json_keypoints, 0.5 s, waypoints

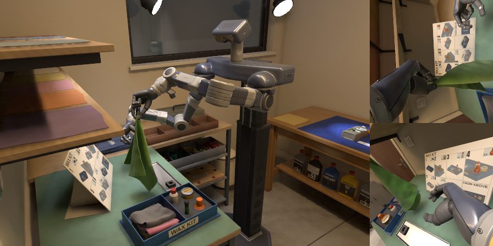R 523 -254 1000, -10 86 -50, 99 11 -1, 41, tips 15 19 125, 24 75 125, 6 74 125, -10 40 66, -21 40 59. L 566 -47 1202, 59 39 -71, -55 84 0, 0, tips 14 -38 125, 24 -49 125, 4 -47 126, -10 -43 56, -22 -42 51. Base. Camera 955 988 1576, -49 -80 -35, -85 53 -3
{"right": {"points": [534.6, -357.3, 1060.0, 492.4, -257.4, 1000.2, 552.9, -250.6, 999.8], "thumb": [14.6, 18.7, 124.6], "index": [23.5, 74.6, 124.9], "middle": [6.5, 74.5, 125.0], "ring": [-9.7, 40.3, 66.2], "little": [-20.9, 39.6, 59.1]}, "left": {"points": [495.3, -93.7, 1287.7, 560.2, -39.0, 1202.3, 571.2, -55.7, 1202.2], "thumb": [14.3, -37.9, 125.2], "index": [24.2, -49.0, 125.3], "middle": [4.1, -47.3, 125.9], "ring": [-10.4, -43.3, 55.6], "little": [-22.0, -41.8, 51.0]}, "base": [0.0, 0.0, 0.000]}

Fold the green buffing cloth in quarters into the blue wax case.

{"right": {"points": [535.0, -357.1, 1060.2, 492.8, -257.5, 1000.0, 553.1, -250.7, 999.6], "thumb": [15.3, 19.6, 124.8], "index": [23.3, 75.0, 124.8], "middle": [6.6, 75.0, 125.5], "ring": [-9.8, 40.4, 65.9], "little": [-20.6, 39.6, 59.1]}, "left": {"points": [495.2, -93.4, 1287.8, 560.1, -38.7, 1202.4, 571.1, -55.4, 1202.3], "thumb": [16.8, -56.5, 118.5], "index": [21.4, -40.9, 122.3], "middle": [4.9, -39.4, 121.7], "ring": [-10.6, -43.0, 55.5], "little": [-21.2, -40.9, 51.6]}, "base": [0.3, -0.1, 0.001]}
